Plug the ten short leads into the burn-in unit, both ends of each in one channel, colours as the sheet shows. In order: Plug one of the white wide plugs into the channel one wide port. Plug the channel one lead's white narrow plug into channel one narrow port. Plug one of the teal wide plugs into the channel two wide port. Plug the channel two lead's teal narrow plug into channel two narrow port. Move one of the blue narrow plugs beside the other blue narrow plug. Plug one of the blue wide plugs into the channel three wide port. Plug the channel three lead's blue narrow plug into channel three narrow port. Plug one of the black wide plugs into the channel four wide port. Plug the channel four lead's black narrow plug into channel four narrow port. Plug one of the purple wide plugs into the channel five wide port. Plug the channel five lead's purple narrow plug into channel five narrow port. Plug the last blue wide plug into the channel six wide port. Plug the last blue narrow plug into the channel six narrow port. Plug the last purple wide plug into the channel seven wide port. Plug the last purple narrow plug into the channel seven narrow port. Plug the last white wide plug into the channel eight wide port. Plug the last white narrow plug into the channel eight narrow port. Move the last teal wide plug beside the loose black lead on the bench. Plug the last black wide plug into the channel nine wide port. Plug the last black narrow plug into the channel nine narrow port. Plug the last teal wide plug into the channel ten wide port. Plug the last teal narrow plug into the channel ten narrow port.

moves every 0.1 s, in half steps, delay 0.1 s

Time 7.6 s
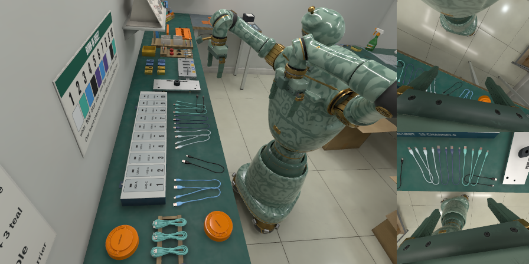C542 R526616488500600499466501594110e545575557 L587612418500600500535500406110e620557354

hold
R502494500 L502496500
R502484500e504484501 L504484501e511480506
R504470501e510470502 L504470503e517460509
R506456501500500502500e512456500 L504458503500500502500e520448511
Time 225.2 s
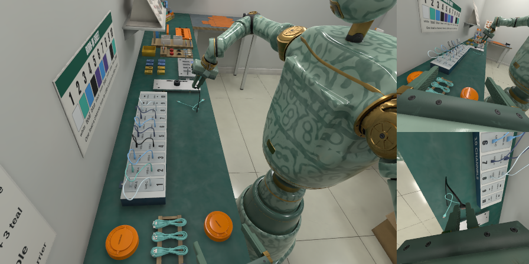C542 R506630476467593515406470482014e568567523 L524624301463521591593500537110e614611267

R473422471463482517500
R471418488463482517500
R469418501465482516500e556482512
R474426510470484513500e545492506
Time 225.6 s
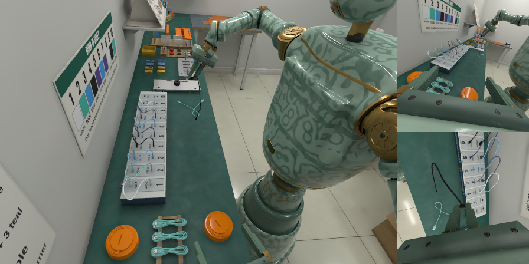C542 R501614471457589486413455481014e577561525 L524624301463521591593500537110e614611267

R478438511476488512500e531496503
R484458510483492508500e521498503
R490474509489496505500
R495486505495498503500
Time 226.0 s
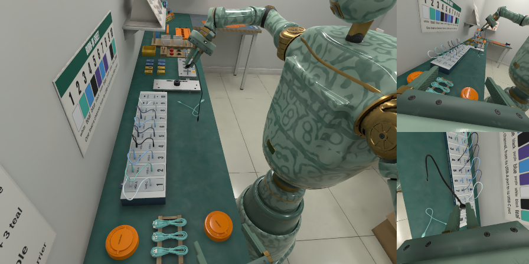C542 R497602473453582468418445482014e585560526 L524624301463521591593500538110e614611267

hold
hold
hold
hold
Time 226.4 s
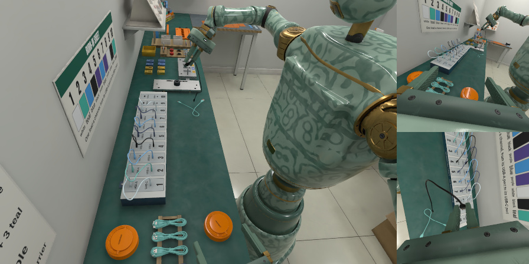C542 R496602473452581467419445482014e585560526 L524624301463521591593500537110e614611267

R500506502493512495500
R501510506485526489500
R500518510476544483500
R499524515468556478500
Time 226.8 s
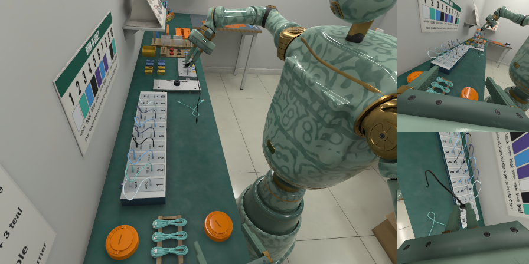C542 R496603474452581467415448497014e586560526 L524624301463521591593500537110e614611267

R499530515464564477500
R500534516462566476500
R500538516460566476500
R500544516460566478500
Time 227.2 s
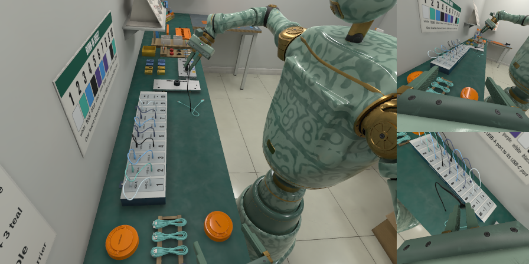C542 R496610477450581469418468548014e587559526 L524624301463521591593500537110e614611267

R500556516463564480500
R499570515463560482500e500510502
R498584511473542490500
R494594508485526497500
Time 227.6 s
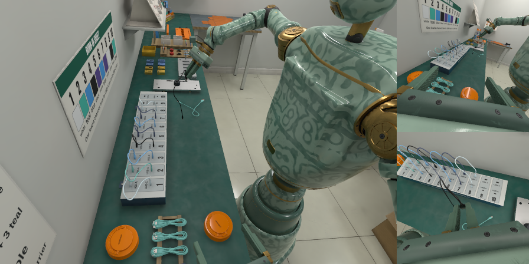C542 R496623480447579471446495584014e588559526 L524624301463521591593500537110e614611267

R485602505493518504500
R470600505495516505500
R452590505497518507500
R436578506498520509500
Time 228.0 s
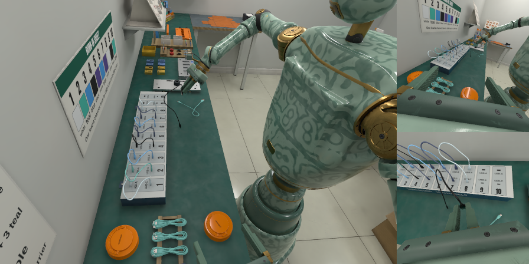C542 R491644482441577474458499591014e580564526 L524624301463521591593500538110e614611267

R418560510498522509500
R407542513497524507500
R396524513499524506500
R392510514501522506500e426528462
